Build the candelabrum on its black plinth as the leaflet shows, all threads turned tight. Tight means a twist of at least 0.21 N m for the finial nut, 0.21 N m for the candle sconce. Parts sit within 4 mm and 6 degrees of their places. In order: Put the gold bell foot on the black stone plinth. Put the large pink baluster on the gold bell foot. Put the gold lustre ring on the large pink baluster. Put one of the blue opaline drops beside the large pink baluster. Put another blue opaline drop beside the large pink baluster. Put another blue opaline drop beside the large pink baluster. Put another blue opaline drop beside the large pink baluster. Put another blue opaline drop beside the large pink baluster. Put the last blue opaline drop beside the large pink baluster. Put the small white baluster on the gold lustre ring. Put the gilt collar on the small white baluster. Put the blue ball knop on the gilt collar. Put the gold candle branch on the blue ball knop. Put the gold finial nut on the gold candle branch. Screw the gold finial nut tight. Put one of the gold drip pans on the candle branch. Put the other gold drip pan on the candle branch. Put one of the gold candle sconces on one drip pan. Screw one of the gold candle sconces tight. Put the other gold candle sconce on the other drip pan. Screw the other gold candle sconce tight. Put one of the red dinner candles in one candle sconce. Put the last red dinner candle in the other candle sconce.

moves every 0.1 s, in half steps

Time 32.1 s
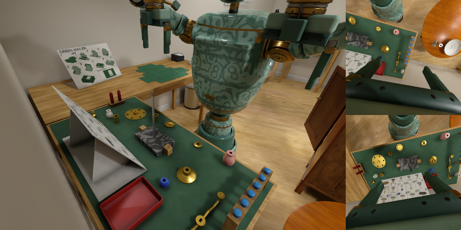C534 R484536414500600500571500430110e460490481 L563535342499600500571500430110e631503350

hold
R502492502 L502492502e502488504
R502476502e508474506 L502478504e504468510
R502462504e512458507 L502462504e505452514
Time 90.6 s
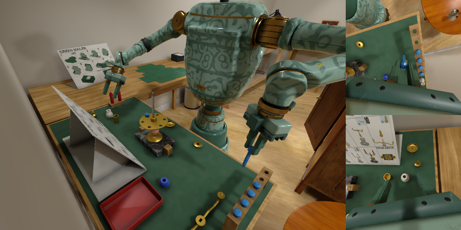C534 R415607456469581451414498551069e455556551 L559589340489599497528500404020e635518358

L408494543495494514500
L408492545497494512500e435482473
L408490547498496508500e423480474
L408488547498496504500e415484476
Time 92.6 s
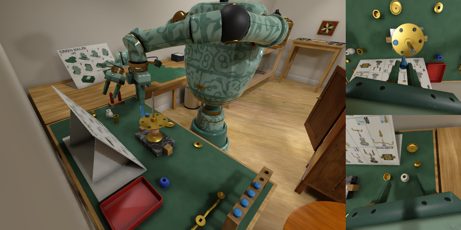C534 R415607456469581451414498551069e455556551 L470581395498600499549500413020e540510376

hold
L500498502
L500498500
hold
hold
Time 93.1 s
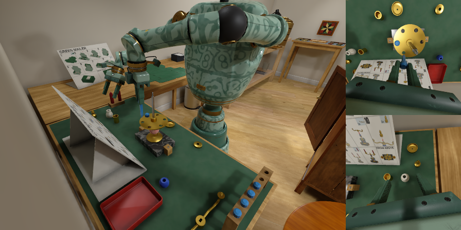C534 R415607456469581451414498551069e455556551 L469581396498600500549500413020e539511377

hold
L502512500502500498500
L504526502
L504528502
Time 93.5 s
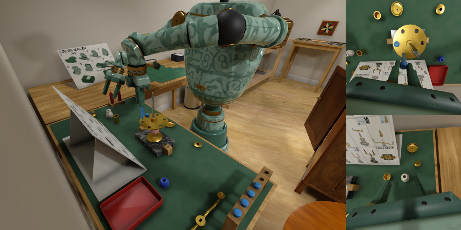C534 R415607456469581451414498551069e455556551 L470585396499600500549501413020e538513377

L502522502
L502518502
L502516500
L502510500
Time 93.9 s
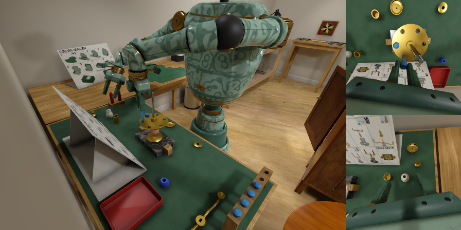C534 R415607456469581451414498551069e455556551 L470589396499600500549501413020e538515377

hold
hold
L500516500
L500536500
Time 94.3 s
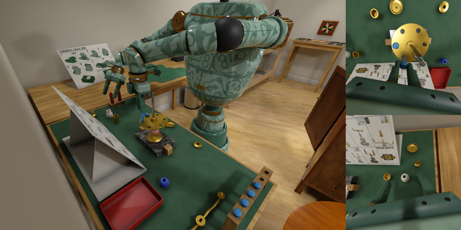C534 R415607456469581451414498551069e455556551 L470592396499600500549501413020e538517377

L500550500
L502554502
L502546502
L502530500
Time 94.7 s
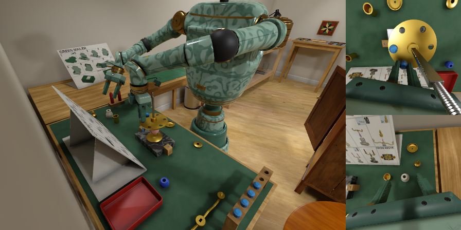C534 R415607456469581451414498551069e455556551 L470603396499600500549501413020e537524378

L502518502
L502510502500500500518
hold
hold
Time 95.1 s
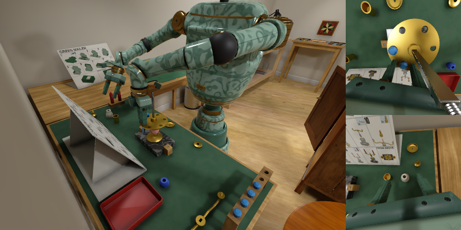C534 R415607456469581451414498551069e455556551 L470605396499600500549501413038e537526379

hold
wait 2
L500474498
L502452494e504464492
L509456480
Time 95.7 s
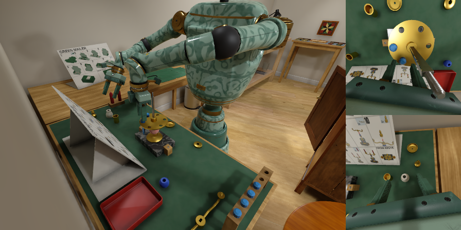C534 R415607456469581451414498551069e455556551 L470598395499600500549501413038e537522378

L516470459
L527480433500502500500
L536488416500504500500
L550490415500504500500
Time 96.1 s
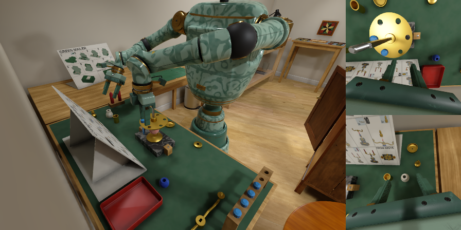C534 R415607455469581451414498551069e455556551 L477595379499600500547501412038e545519370

L562490423500504500500
L575490434500504500500
L586490448500504500500e582482450
L594492455e588478456
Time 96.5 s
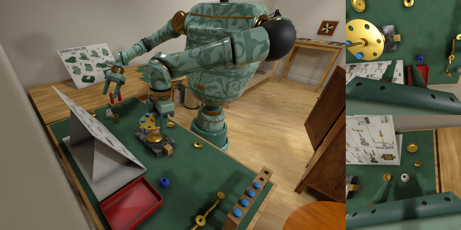C534 R415607455469581451414498551069e455556551 L494592365498600500544501410038e562516358

L596492459500502500500
L596492461500504498500
L594492463
L594492463502502498500
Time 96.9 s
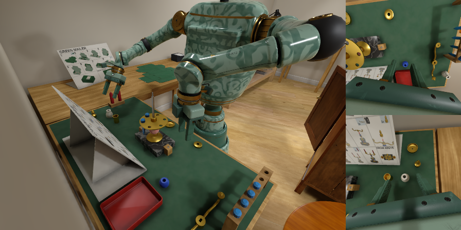C534 R415607455469581451414498551069e455556551 L515591356498600500543501409038e583514351

L594492461502502498500
L596494461500504498500
L596494461
L594494461500502500500
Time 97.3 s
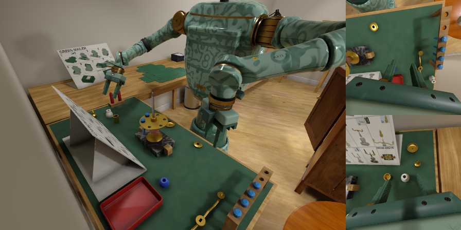C534 R415607455469581451414498551069e455556551 L536589347498600500541501409038e605514349

L594496459500504498500
L592504455502506498500
L588514452502510498500
L581526446500512498500
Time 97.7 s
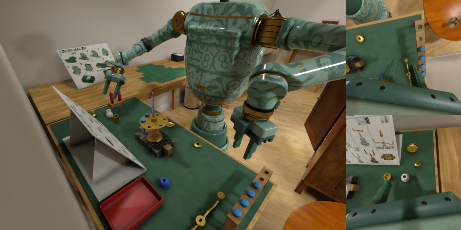C534 R415607456469581451414498551069e455556551 L556591337498600501535501406038e624517353

L573534444500514498500
L560536449500514498500
L544532460500512498500
L525520477
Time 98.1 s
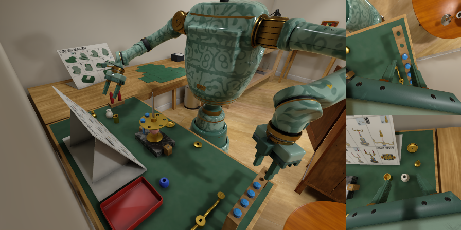C534 R415607455469581451414498551069e455556551 L568599327499600501526502403038e630520356

L510506490498502500500
L502500498
hold
hold
hold
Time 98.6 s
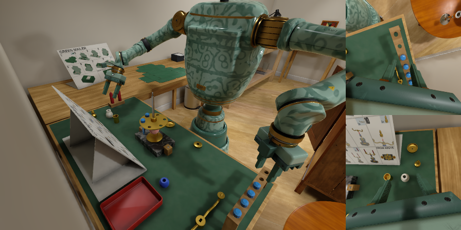C534 R415607455469581451414498551069e455556551 L569599326499600501525501403038e631521356

L496528500498502500500
L492558500e475508489
L494566500
L498560500
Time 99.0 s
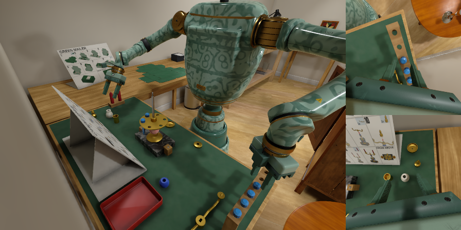C534 R415607455469581451414498551069e455556551 L567609326499600500524500403038e627522354

L502540502
L502516502498500500462
L500504500
hold
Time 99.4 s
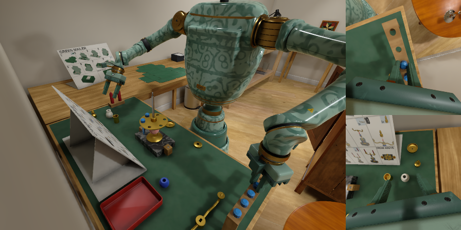C534 R415607456469581451414498551069e455556551 L567615326500600499524499403020e625524354

L500502500
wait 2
L500474500
L500442500502500500500
L500416502
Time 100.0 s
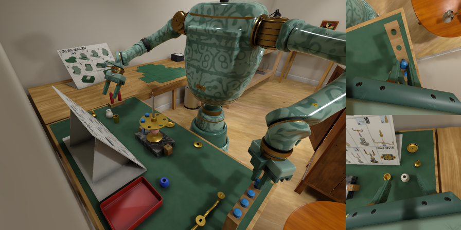C534 R415607455469581451414498551069e455556551 L567609326499600500524500403020e627523354

L498404502
L494414508500506500500
L485434519500512502500
L466458540500526502500
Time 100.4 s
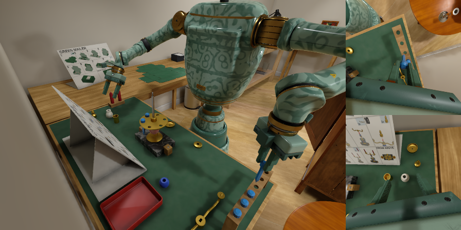C534 R415607456469581451414498551069e455556551 L566591328498600499520500402020e632519356

L447474561500542504500e480488491
L435480573500550506500e469484487
L432480579500554508500
L432482583502556508500
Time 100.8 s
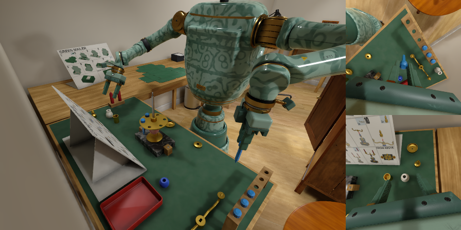C534 R415607456469581451414498551069e455556551 L552586344494600500483499401020e626516354

L434484581502554506500
L434484581502552504500
L434484583502548504500
L434486585502548504500
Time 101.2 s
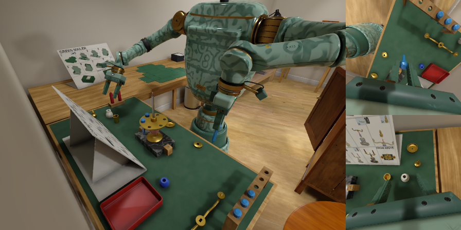C534 R415607455469581451414498551069e455556551 L537582362492600504446499416020e612514350

L436486583502546502500
L436488583502546502500e412488496
L436490583500546502500e406486503
L432492577500548500500
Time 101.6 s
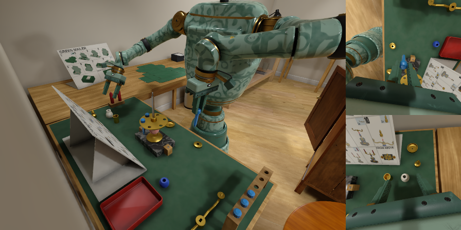C534 R415607455469581451414498551069e455556551 L523580381494600507420499441020e592511350

L427496574498550498500
L423500570496552500500
L419502564496556500500
L417504558494558500500
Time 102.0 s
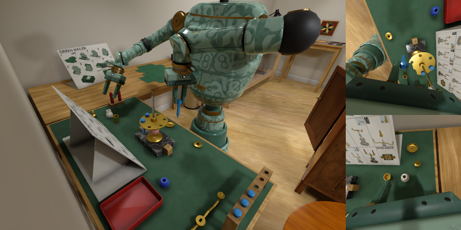C534 R415607456469581451414498551069e455556551 L506580396498600506402500478020e567512356

L415506554492558500500
L416506550492554502500
L428504544494548504500
L453504528496532502500
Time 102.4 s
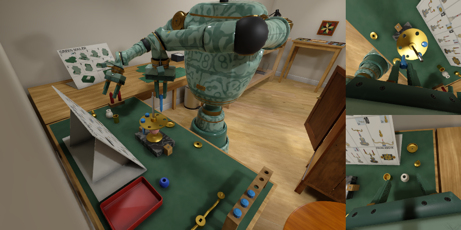C534 R415607456469581451414498551069e455556551 L488581408500600501402500519020e548516367

L475502511496516502500
L490500502498506502500
L496500500
hold
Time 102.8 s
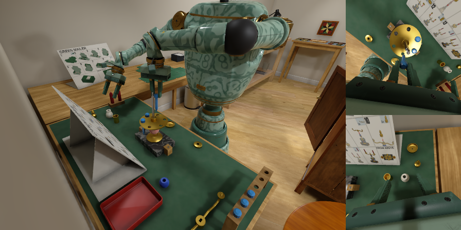C534 R415607455469581451414498551069e455556551 L484582410499600500404499527020e545517370

hold
L502498500
hold
L502500500
L504512502500502500500
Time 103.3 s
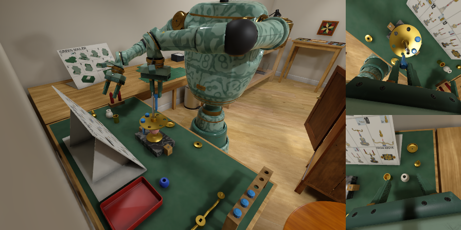C534 R415607456469581451414498551069e455556551 L484582410499600500404499527020e545517370

L506522504
L506524502
L504522502
L502518500
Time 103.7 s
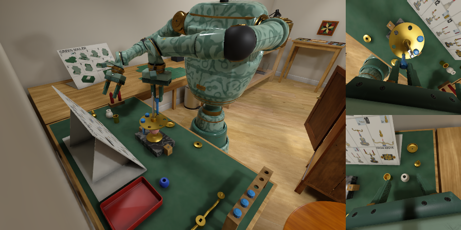C534 R415607456469581451414498551069e455556551 L485587410499600500404499528020e545520370

L500514500
L500508500
hold
hold
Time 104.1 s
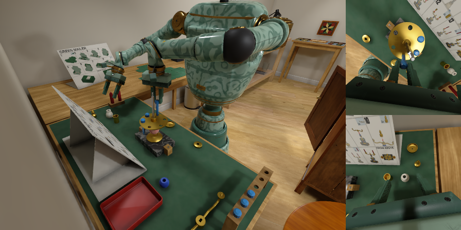C534 R415607456469581451414498551069e455556551 L485589410499600500404499528020e545522370

L502518500
L502538500
L500550500
L500554500
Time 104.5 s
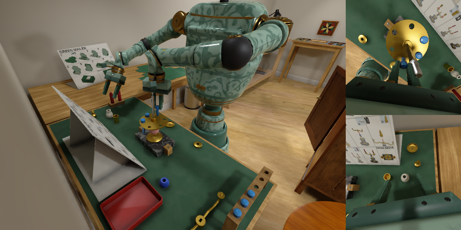C534 R415607456469581451414498551069e455556551 L485598410500600500404500528020e544527371

L502544500
L502532500
L500518500
L500508502500500500518
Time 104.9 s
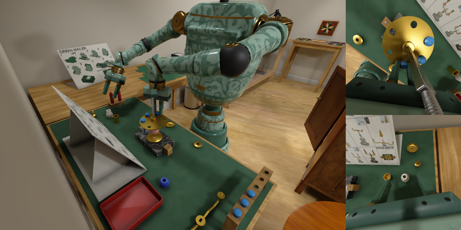C534 R415607456469581451414498551069e455556551 L485604410499600500404499528021e545532371

hold
hold
hold
L500500500
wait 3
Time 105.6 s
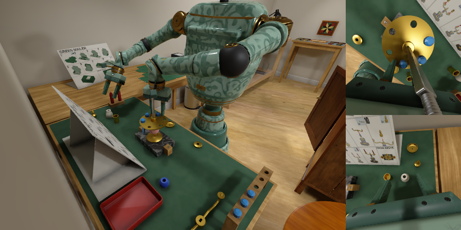C534 R415607456469581451414498551069e455556551 L485605410499600500404499528038e544533372

L504472500
L508450500
L528452497
L554464489500498500500
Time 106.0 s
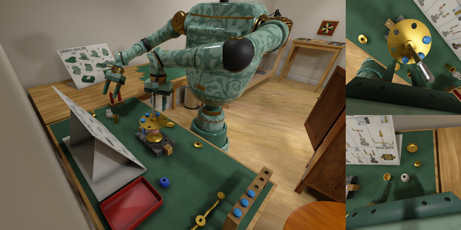C534 R415607456469581451414498551069e455556551 L486598410499600500404499528038e546527369

L577474478500492500500
L592480465502482500500
L587488446502466498500
L579496428500450498500
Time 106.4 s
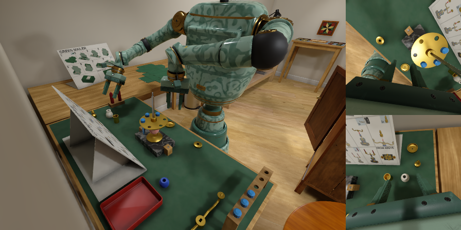C534 R415607455469581451414498551069e455556551 L504592404498600500402498518038e562522358

L572502420500440498500
L570502417502436498500
L568502415502436498500
L568502415500436498500
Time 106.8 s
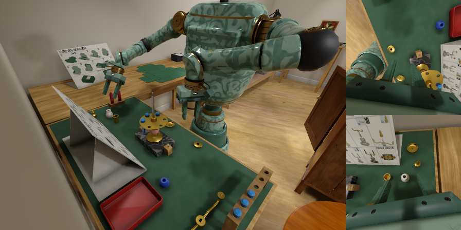C534 R415607456469581451414498551069e455556551 L521592384498600500406498466038e584519350

L566504415500436498500
L564504413500438498500
L562506413500438498500
L560508411500438498500
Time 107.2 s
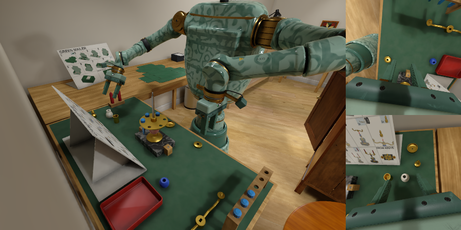C534 R415607456469581451414498551069e455556551 L533593367498600500428499431038e604519349

L558508409500440498500
L556508411500442500500
L554510409498442500500e545498510
L554512407498442498500
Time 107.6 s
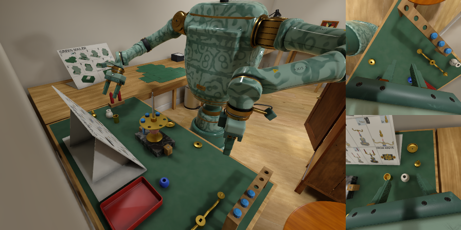C534 R415607456469581451414498551069e455556551 L548596344498600500473500404038e618519351

L552512407500442498500
L550514409500446500500
L542512422498454500500
L533508438498462500500
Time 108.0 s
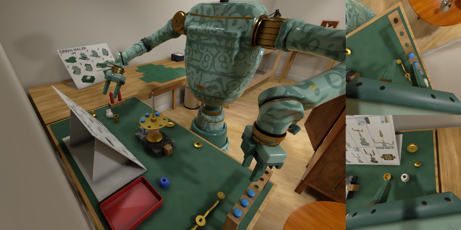C534 R415607455469581451414498551069e455556551 L559599324499600500514501401038e622520353

L518504463498478500500
L505500486500492498500
L500500496500498498500
L500500500
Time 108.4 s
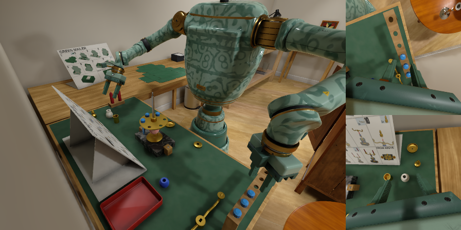C534 R415607456469581451414498551069e455556551 L561599319499600500524501403038e621521352

hold
hold
L498528502498500502500
L496556502
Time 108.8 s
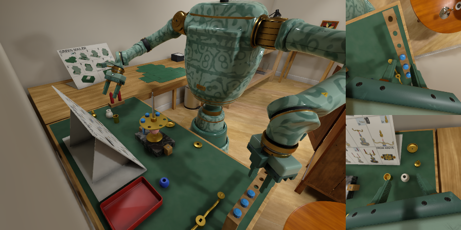C534 R415607456469581451414498551069e455556551 L561602319499600500524500403038e621522352

L496566502
L498560502e478516495
L500538502
L500514500498500500462
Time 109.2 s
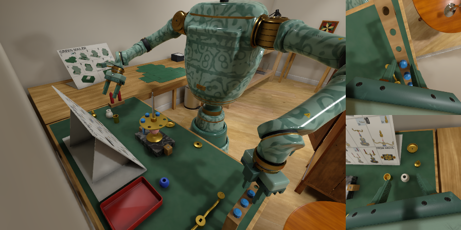C534 R415607455469581451414498551069e455556551 L560614319499600500524500403038e617525351

L500504500
L500502500
hold
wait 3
L500474502502500500500
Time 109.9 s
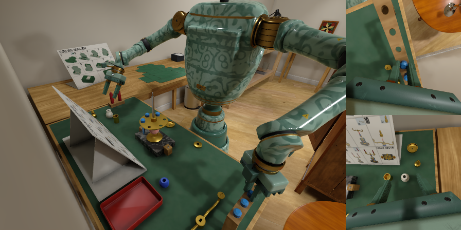C534 R415607456469581451414498551069e455556551 L560615319499600499524499403020e617526351

L500442502
L500416500
L500404502
L494416506502496500500
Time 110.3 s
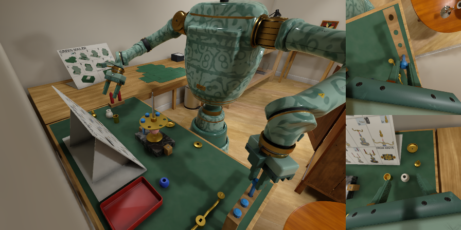C534 R415607456469581451414498551069e455556551 L560598320498600499524500403020e622520352

L483438513502492500500
L460462532500486500500
L438480551500480500500
L427490562500474500500e451480488
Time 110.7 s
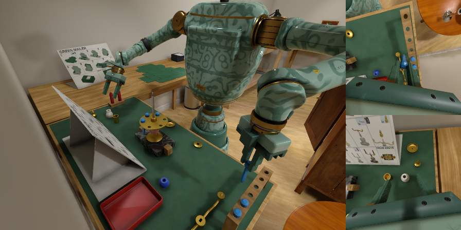C534 R415607456469581451414498551069e455556551 L552589326498600500535500406020e619517352

L421492564500470502500
L419490566500466502500
L419490568500462502500
L419488566500458500500
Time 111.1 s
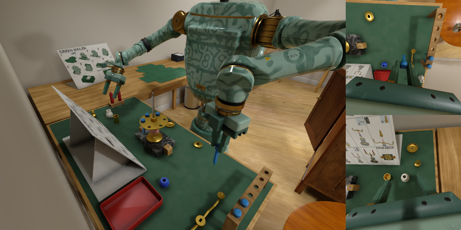C534 R415607455469581451414498551069e455556551 L534587341498600499558500418020e605513349

L419486566500454500500
L419484566500450502500
L421484568500448502500
L421484566500450500500e411470520
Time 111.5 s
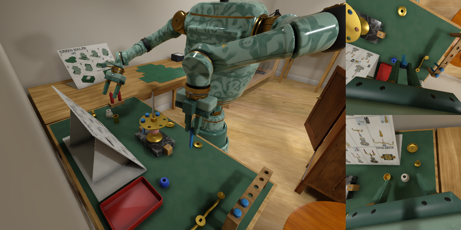C534 R415607455469581451414498551069e455556551 L516584356498600498584500445020e586508351

L419486566502452500500e409468528
L419490566502456500500e410476534
L419490566500460502500e412488538
L421494566500466502500e418494542
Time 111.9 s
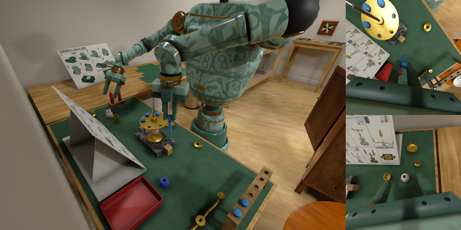C534 R415607456469581451414498551069e455556551 L497582371499600498597500477020e565503358

L419496566502470502500
L425498560502476500500
L435500553502482500500
L456502536500488502500
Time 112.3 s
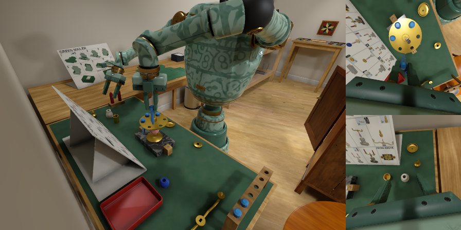C534 R415607456469581451414498551069e455556551 L481582384500600500600500496020e548503369

L479500519500494502500
L492498506
hold
hold
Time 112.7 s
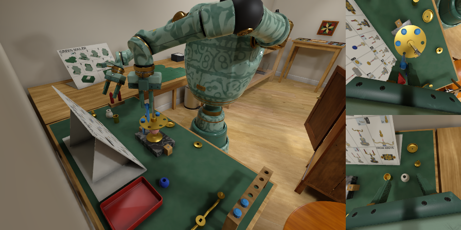C534 R415607455469581451414498551069e455556551 L477582387499600500600501499020e545504372

hold
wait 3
L504512502
L508524502500500502500
L506526500
